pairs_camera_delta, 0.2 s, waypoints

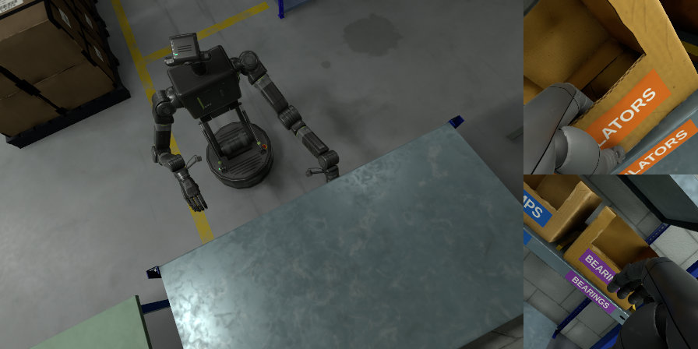R -286 132 1298, 31 72 63, 41 50 -77, 72, tips 15 3 125, 21 90 126, 4 90 125, -13 91 122, -28 93 108. L 345 123 1300, 18 52 83, -27 -79 55, 0, tips 15 -37 123, 20 -52 125, 4 -50 124, -12 -48 121, -27 -48 108. Base. Camera 2123, -12 -33 -94

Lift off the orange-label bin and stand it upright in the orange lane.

R: position x=+0 y=+0 z=+0 rotation rx=-0.1 ry=+0.0 rz=+0.0 grip=+1 thumb thumb_x=+0 thumb_y=+0 thumb_z=+0 index index_x=+0 index_y=+0 index_z=+0 ring ring_x=+0 ring_y=+0 ring_z=+0 little little_x=+0 little_y=-1 little_z=+0 | L: position x=+3 y=+8 z=+2 rotation rx=+0.0 ry=+0.1 rz=+0.0 grip=+1 thumb thumb_x=-1 thumb_y=-29 thumb_z=-14 index index_x=+0 index_y=+17 index_z=-8 middle middle_x=+1 middle_y=+7 middle_z=-4 ring ring_x=+1 ring_y=+3 ring_z=-2 little little_x=-1 little_y=+0 little_z=+0 | base forward=+0 left=+0 turn_left=+0.0
